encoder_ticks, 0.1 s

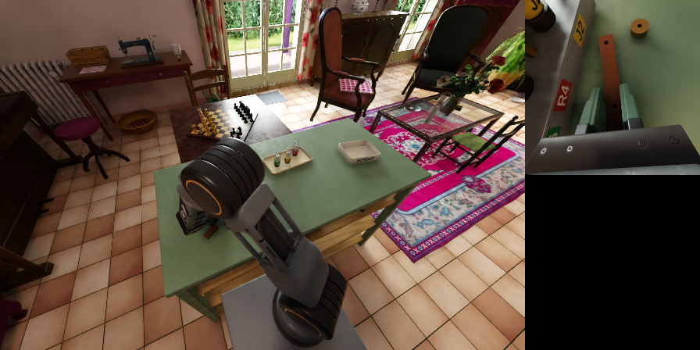R joints -35 32 122 -69 55 -32, 447 92 28, 42 -64 -64, -84 -55 0, 23. Torso joints 424. Base. Camera 14 135 652, 63 -27 -72, -39 -92 0
1654,2407,3442,1266,2678,1683,23,424,0,0,2048

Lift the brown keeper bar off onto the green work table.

1654,2417,3439,1262,2675,1691,0,424,0,0,2048
